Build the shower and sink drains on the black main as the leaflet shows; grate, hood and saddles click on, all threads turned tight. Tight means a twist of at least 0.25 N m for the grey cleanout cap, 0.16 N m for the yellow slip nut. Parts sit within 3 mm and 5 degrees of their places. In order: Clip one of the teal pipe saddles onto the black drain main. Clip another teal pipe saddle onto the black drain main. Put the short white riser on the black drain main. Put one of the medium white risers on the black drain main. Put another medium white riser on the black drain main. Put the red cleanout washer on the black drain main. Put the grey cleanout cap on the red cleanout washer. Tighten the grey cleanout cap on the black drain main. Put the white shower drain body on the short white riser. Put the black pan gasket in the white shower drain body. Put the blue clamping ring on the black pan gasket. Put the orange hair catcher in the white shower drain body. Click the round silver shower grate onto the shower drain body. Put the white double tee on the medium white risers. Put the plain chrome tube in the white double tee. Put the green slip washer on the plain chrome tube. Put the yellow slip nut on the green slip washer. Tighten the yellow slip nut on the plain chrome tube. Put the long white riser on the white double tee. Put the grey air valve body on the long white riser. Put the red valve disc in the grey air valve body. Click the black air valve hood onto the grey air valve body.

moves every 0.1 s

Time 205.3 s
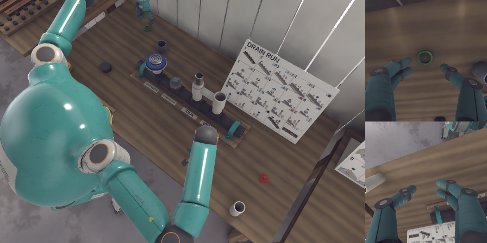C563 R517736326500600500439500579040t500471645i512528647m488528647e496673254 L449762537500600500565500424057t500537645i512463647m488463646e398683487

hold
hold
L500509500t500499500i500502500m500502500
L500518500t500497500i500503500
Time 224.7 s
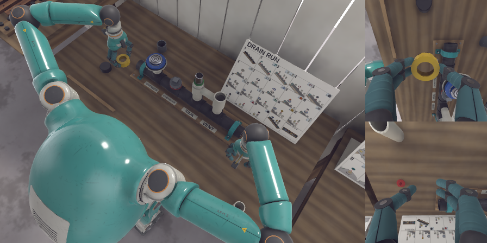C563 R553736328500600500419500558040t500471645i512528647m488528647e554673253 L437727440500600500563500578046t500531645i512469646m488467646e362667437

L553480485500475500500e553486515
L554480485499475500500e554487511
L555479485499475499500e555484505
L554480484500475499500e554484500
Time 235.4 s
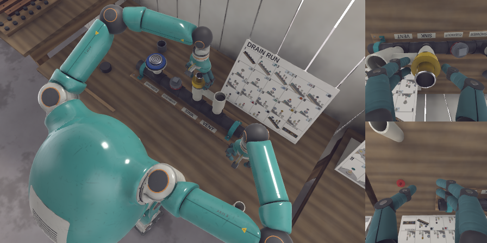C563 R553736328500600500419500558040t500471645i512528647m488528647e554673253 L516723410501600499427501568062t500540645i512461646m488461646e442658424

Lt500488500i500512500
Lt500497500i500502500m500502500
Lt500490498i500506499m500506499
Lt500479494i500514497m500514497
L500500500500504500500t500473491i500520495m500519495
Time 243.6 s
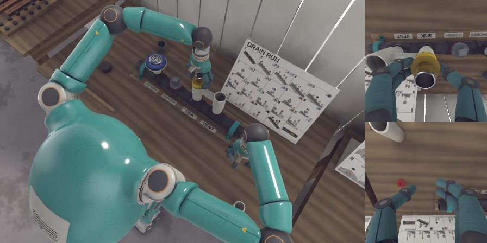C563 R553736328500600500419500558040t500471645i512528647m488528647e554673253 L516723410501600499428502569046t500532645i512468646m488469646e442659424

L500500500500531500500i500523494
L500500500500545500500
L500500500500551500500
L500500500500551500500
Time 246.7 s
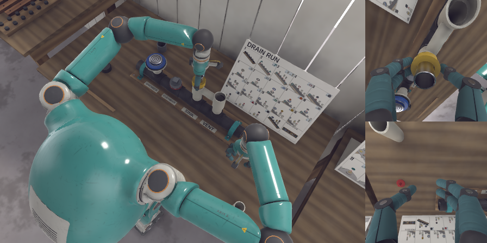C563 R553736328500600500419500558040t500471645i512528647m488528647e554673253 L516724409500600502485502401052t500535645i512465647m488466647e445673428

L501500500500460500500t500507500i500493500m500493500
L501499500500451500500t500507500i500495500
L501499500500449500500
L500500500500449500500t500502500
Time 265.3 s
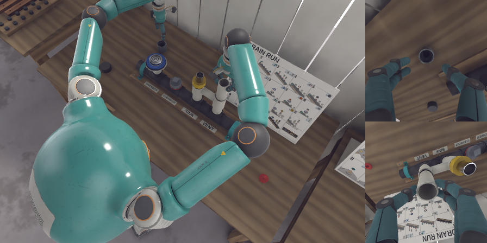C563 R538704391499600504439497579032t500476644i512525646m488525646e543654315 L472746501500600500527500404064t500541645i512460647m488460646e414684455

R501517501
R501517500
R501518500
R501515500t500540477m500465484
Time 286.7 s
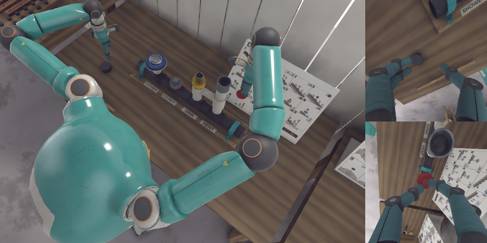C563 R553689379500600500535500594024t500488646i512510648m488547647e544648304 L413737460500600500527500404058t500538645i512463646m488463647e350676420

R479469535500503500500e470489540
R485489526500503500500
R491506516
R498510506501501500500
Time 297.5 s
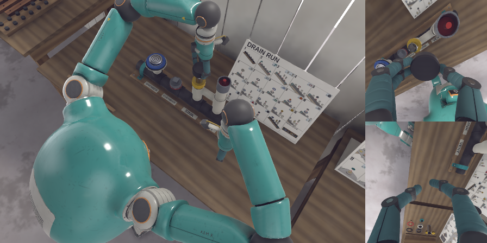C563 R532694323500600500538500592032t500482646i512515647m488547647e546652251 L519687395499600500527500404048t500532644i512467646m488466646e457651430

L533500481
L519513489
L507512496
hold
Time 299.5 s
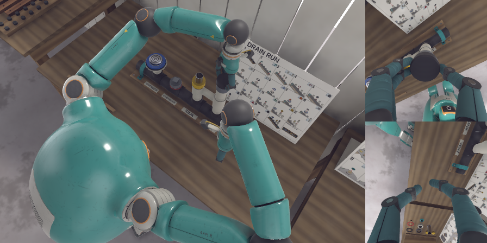C563 R531694323500600500538499592032t500482646i512515647m488547647e546652251 L538698391501600502527501404048t500532644i512467646m488466646e472657420

L500510501
L500505501
L500505501
L500505501
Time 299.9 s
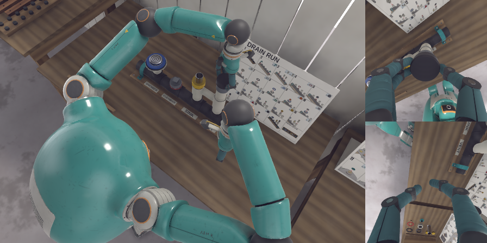C563 R532694323500600500538500592032t500482646i512515647m488547647e546652251 L539698392500600502527502404048t500532644i512467646m488466646e472657420

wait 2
L500504501t500478493i500518496m500518496
L500503501t500501500i500501500m500501500
L500502501t500501500i500499500m500499500
L500499500t500502500i500497500m500498500
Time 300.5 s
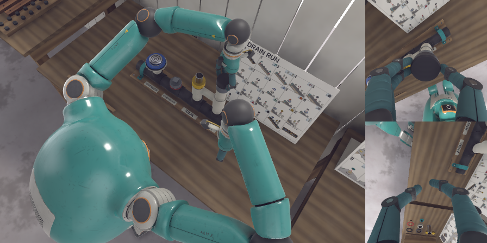C563 R532694323500600500538500592032t500482646i512515647m488547647e546652251 L538698392500600502527502404052t500535644i512466646m488465646e472657420

L500490500t500502500i500496500m500497500
L499479500t500506500i500493500m500493500
L499473499t500507501m500493500
L499475499i500497500m500497500
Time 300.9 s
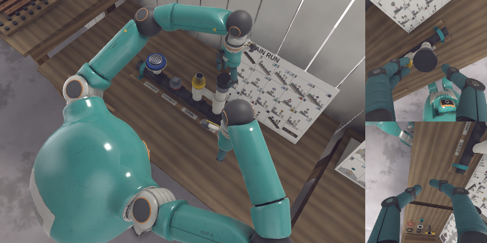C563 R532694323500600500538500592032t500482646i512515647m488547647e546652251 L538690392500600502527502404064t500540645i512460646m488459646e472654417

L500485500t500502501
hold
hold
hold
hold
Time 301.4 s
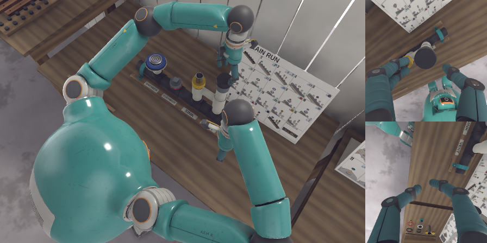C563 R532694323500600500538500592032t500482646i512515647m488547647e546652251 L538687392500600502527502404067t500542645i512459646m488458646e472652415

Rt500485500i500517500m500484500 L489494499t500507500i500493500m500494500
Rt500476500i500526500m500493500 L477487497e483489511
Rt500472500i500530500m500504500 L464479495499500500500
Ri500520499 L456475494
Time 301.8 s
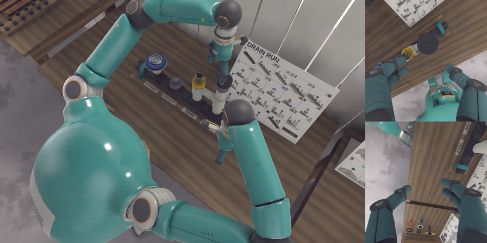C563 R532694323500600500538500592068t500457646i512541648m488543647e546652251 L527680390500600501527501404079t500549645i512453646m488453646e466649420

Ri500511499 L460477495499500500500
L471484496
L485492498
hold
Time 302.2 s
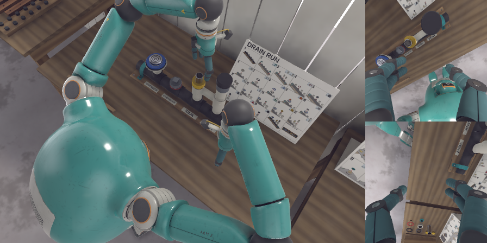C563 R532694323500600500538500592080t500451646i512548647m488548647e546652251 L516674389500600501527500404079t500549645i512452646m488453646e458645424

L500500500
hold
hold
hold
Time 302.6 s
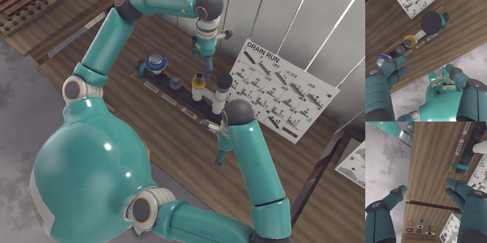C563 R532694323500600500538500592080t500451646i512548647m488548647e546652251 L516674389500600500527500404079t500549645i512452646m488453646e458645424

hold
hold
hold
hold
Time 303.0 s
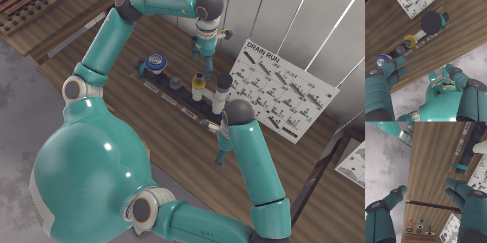C563 R532694323500600500538500592080t500451646i512548647m488548647e546652251 L516674389500600500527500404079t500549645i512452646m488453646e458645424

done
